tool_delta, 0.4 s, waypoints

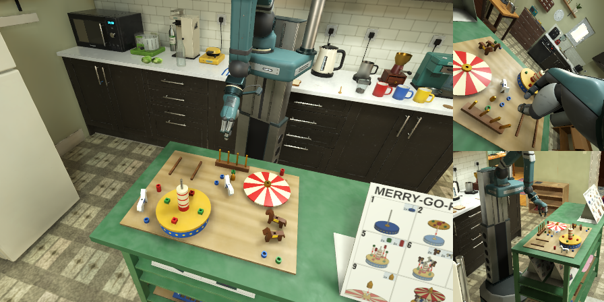R 28 462 711, -6 100 -5, -29 -7 -95, 7, tips 15 31 124, 16 62 125, 6 44 73. Base. Camera 1543, 3 60 80, 100 -5 0

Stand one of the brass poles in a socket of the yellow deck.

R506469562499500499501t500499500i500501500m500500501
